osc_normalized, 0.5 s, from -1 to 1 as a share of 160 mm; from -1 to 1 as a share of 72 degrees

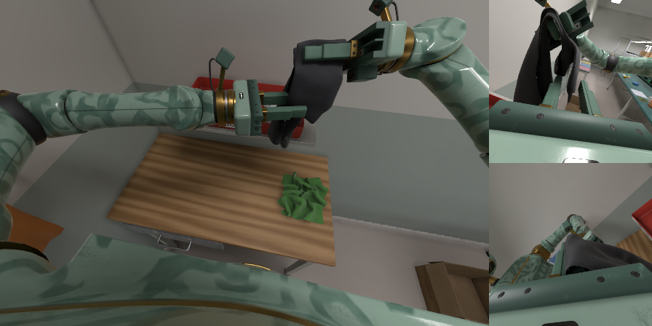R 438 -26 1405, -27 96 -1, 73 20 -65, 5. L 405 -25 1328, 25 -97 0, -97 -25 1, 30. Base. Head 11 54. Camera 92 14 1554, 57 12 -81, 20 -98 0

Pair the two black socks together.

[-0.079, 0.016, -0.016, 0.000, 0.000, 0.000, 0.90, 0.000, 0.000, 0.000, 0.000, 0.000, 0.000, 0.45, 0.000, 0.000, 0.000, 0.000, 0.000]
